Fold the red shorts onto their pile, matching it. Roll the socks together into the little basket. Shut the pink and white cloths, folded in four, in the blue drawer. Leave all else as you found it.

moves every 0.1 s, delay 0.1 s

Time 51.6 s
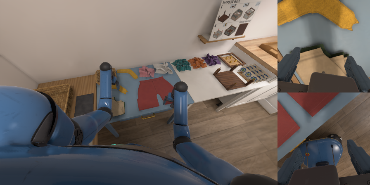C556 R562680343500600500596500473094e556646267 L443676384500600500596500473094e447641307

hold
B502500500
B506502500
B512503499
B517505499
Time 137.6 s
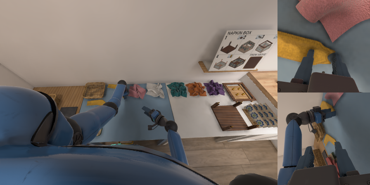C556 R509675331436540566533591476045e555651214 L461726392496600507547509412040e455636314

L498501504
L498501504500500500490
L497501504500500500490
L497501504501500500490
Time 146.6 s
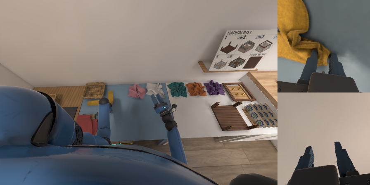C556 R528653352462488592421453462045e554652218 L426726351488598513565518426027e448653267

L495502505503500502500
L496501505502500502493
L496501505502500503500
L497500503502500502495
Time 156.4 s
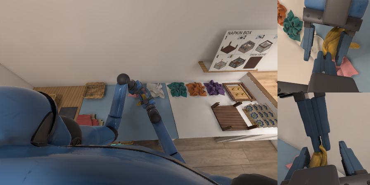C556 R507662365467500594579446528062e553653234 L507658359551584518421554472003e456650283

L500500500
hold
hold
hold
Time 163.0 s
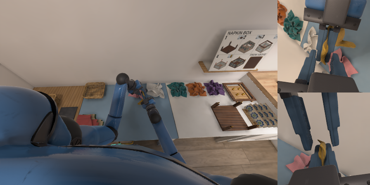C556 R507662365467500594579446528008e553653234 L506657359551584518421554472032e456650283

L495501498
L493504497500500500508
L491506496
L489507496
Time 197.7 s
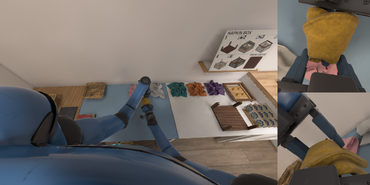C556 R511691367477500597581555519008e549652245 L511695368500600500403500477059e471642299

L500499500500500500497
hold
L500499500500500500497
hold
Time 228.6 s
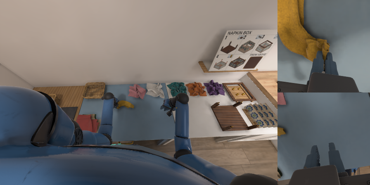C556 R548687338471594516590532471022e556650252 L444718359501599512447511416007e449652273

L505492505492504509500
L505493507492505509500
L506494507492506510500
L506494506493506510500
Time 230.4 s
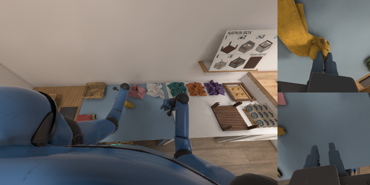C556 R548687338471594516590532471022e555650252 L451713365465593490435468432007e456647294

L506500505495508509500
L508500506494509510500
L508501505495509510500
L508502503496509510500
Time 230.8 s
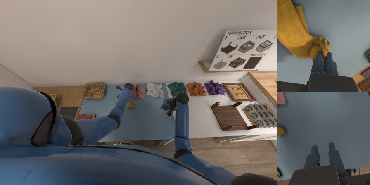C556 R548687339471594516590532471022e556650252 L453713367454588488433457440007e460644299

L508501502496510510500
L508502502496511510500
L509504502497512510500
L509505501497512510500
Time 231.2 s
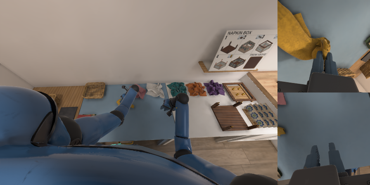C556 R548687338471594516590532471022e556650252 L456715368439579491432443454007e465641303

L509506500497512509500
L508505501497510508500
L506504501498508506500
L503502500499504503500
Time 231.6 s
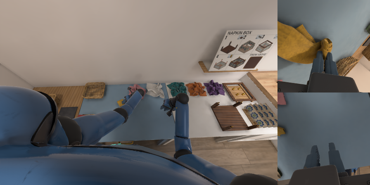C556 R548687338471594516590532471022e555650252 L460717369428569499435431468007e471638306

hold
hold
L500501500
L501502500500500500509
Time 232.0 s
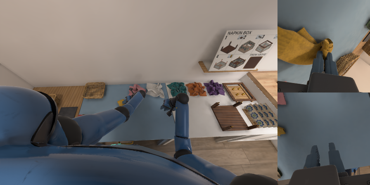C556 R548687338471594516590532471022e556650252 L461718369426567501435429471007e473637307

hold
L501501500500500500513
L501502500
hold
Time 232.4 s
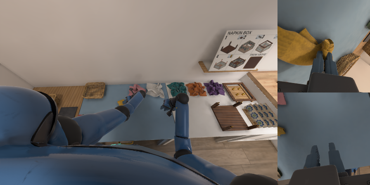C556 R548687338471594516590532471022e555650252 L461718369426567501435429471007e473636308

hold
hold
hold
hold
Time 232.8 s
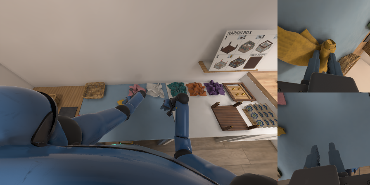C556 R548687338471594516590532471022e556650252 L462719369426567501435429471020e474636309

L500499500
L501498500500500500504
L504496500
L507494499
L510491499
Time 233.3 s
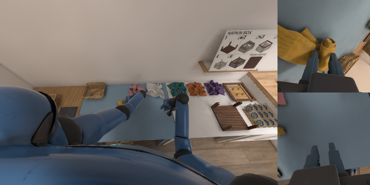C556 R548687338471594516590532471022e556650252 L462718369426567501435429471024e474636308

L511489500500500500506
L510488500
L508489499500500500505
L504490499500500499500
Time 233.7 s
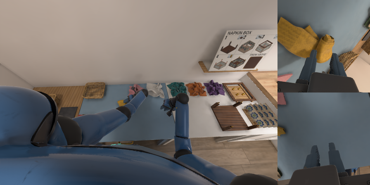C556 R548687338471594516590532471022e555650252 L467713369426567501435429471030e475637307

L500490500500499498506
L497491500501499494500
L495492500502498490506
L494492499503497487500
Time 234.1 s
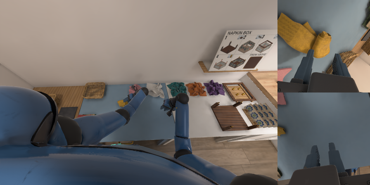C556 R548687338471594516590532471022e555650252 L467709369429571501432433470041e472640303

L494492499504497485506
L493493499504497484500
L493494500504497483507
L493496500504498483500
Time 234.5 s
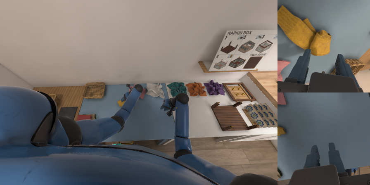C556 R548687339471594516590533471022e556650252 L465706369447585503421451464053e464645295

L493498500504498484504
L494500500503499485500
L494501500503500486504
L494501500504500485500
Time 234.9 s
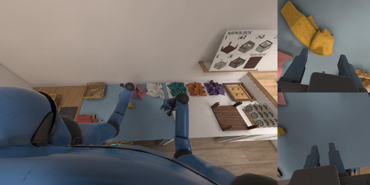C556 R548687338471594516590533471022e556650252 L462705369470595506412475460064e457648288

L494502499504500484504
L493502499504500485500
L493502498503499485504
L494501498503499486500
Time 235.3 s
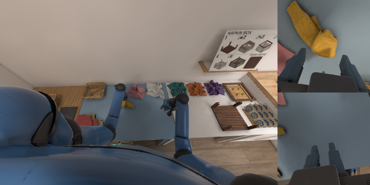C556 R548687338471594516590533471022e556650252 L459706369492599512409498459072e452650283

L495500499503500488504
L496500499503500490500
L497500500502500492500
L499500500501500496500
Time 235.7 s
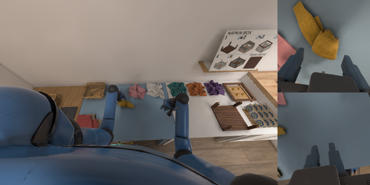C556 R548687338471594516590532471022e556650252 L457706368511598516411517459080e450651279

hold
L500500500
hold
hold
R499500500501500501500
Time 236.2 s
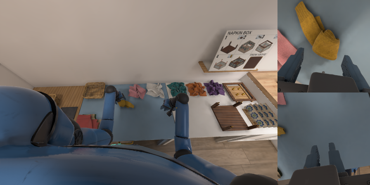C556 R548687338471594516590532471022e555650252 L457706368515597517411521459080e449651278

R497499502501500502500
R494499503502500502500
R491499505504501504500
R487498507505501506500
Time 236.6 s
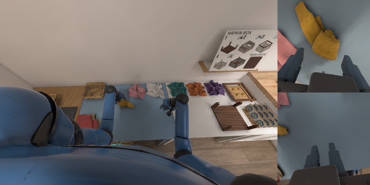C556 R546687340468593518589536472022e555651252 L457706368515597517411520459080e449651278

R484496509506502507500
R481495510507502508500
R479494511508503510500
R476492512508504512500
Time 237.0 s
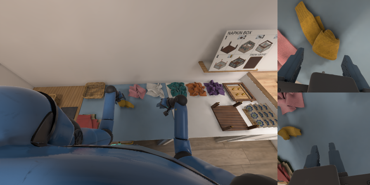C556 R537685345457585530582550474022e555651249 L457706368515597517411520459080e449651278

R474489513509504514500
R473485514509505516500
R474482514509507517500
R474479513509508519500
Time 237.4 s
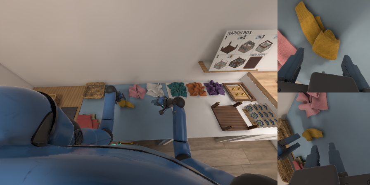C556 R527679350444571542569568476022e554651247 L457706368515597517411520459080e449651278

R475476513509509521500
R478473513508511523500
R483471512507512525500
R488469512507513526500
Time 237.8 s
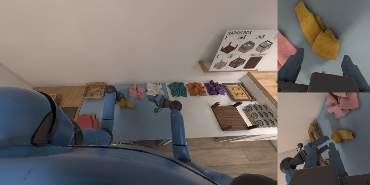C556 R517669356433545559540589477022e554652243 L457706368515597517411520459080e449651278

R493469511505515528500
R501469510503516529500
R511470511502517531500
R522471515501519532500
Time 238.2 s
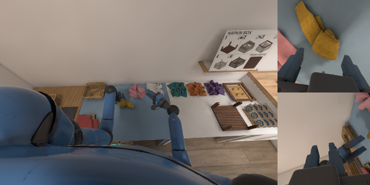C556 R515655361436512576494598479022e553653237 L457706368515597517411520459080e449651278

R533475519499520533500
R542481520498521533500
R549489518496522533500
R553500515494522533500
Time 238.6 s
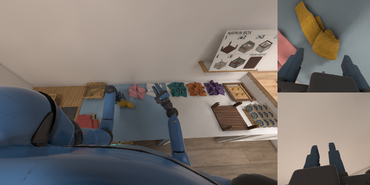C556 R531646369463488592443581487022e553653235 L457706368515597517411520459080e449651278

R555510512492522533500
R554521508489522532500
R552532504487522532500
R547541499485521532500
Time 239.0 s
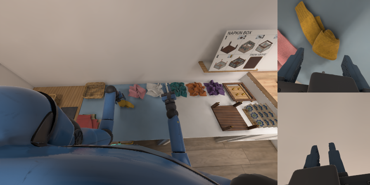C556 R554652373501493600410543504022e553653235 L457706368515597517411520459080e449651278

R540549493483520532500
R532555488481519531500
R526554485481518531500
R522546486482518531500
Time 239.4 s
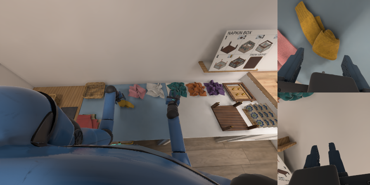C556 R571675369526526593404500527022e553653235 L457706368515597517411520459080e449651278

R518537488482518529500
R515528488483518527500
R513521489485518526500
R512516489486517525500
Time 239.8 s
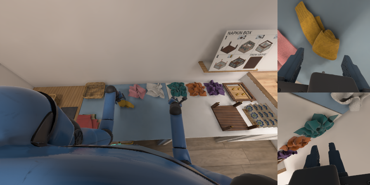C556 R578690364530560575422470555022e554652240 L457706368515597517411520459080e449651278

R508512488486516523500
R504509487487515521500
R501506487487514520500
R498503487488513519500
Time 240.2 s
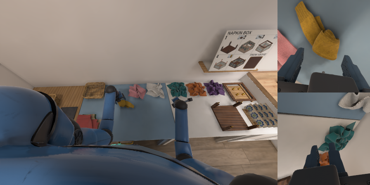C556 R581695358520581554451461577022e555651247 L457706368515597517411520459080e449651278

R496500487488512517500
R494498487488510516500
R494496488489508515500
R494495488490507513500
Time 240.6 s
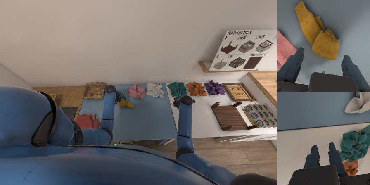C556 R579695353505593537475466590022e558650253 L457706368515597517411520459080e449651278

R495493489491506512500
R495493490492505510500
R496493491493504509500
R496493492493503508500
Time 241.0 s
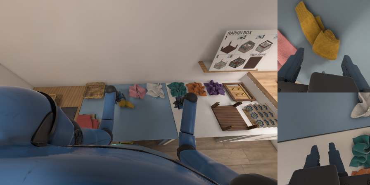C556 R577692348491596525488474596022e560649257 L457706368515597517411520459080e449651278

R496493493494503506500
R497494495495502505500
R498496496497501504500
R499497497498501502500
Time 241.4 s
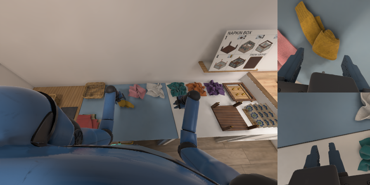C556 R575690346483597518494481598022e562648260 L457706368515597517411520459080e449651278

hold
hold
R500500499500500501500
hold
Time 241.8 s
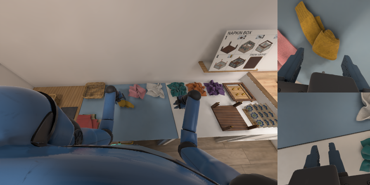C556 R575689345482597516495482598022e562648261 L457706368515597517411520459080e449651278

R500500500
L499501500500500499492
L497503500501499496500
L496506500501498493483
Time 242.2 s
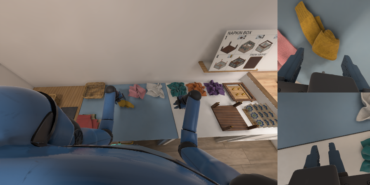C556 R575689345481597516495482598022e562648261 L456706368516597517412522459079e449651278

L494510500501497491500
L492511501502497490491
L492511501502497489500
L493512501502497490492
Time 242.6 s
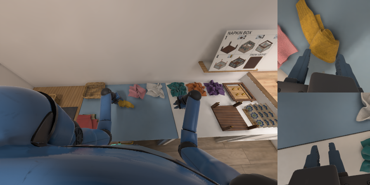C556 R575689345481597516495482598022e562648261 L454711369529594520417535456053e448651278

L495512500502498493500
L497512500501499496500
L499512500500499498500
L500512500500500499493
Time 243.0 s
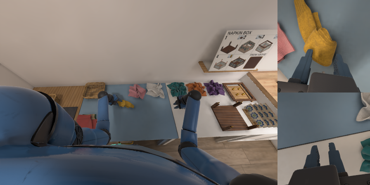C556 R575689345481597516495482598022e562648261 L452716369537590522423544454045e446651278

L500512500500500500500
L500512500
L500510500
L500507500500500500496
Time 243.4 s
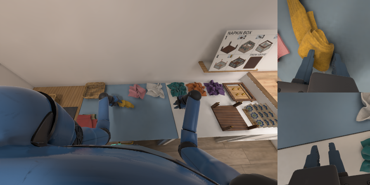C556 R575689345481597516495482598022e562648261 L452722369538590522423544454038e446651280

L501504500
L501502500500500500495
L502501500
L502501501500500500496
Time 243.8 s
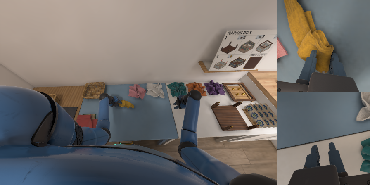C556 R575689345481597516495482598022e562648261 L452723369538590522423544454030e446651280

L502501501
L502500501500500500496
L502501501
L501501501500500500496
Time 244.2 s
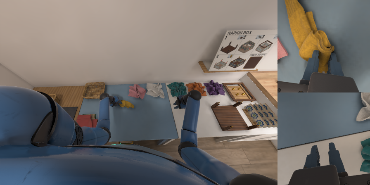C556 R575689345481597516495482598022e562648261 L453724370538590522423544454022e446651280

L501501501
L502501501500500500491
L502501501500500500491
L501501500500500501495
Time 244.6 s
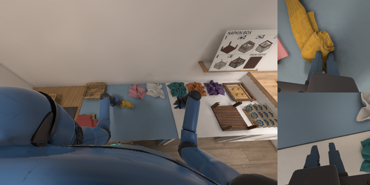C556 R575689345481597516495482598022e562648261 L454724370538590522423544454011e446651281

L500501500500500501495
hold
L500501500500500500500
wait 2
L500499500499500503500
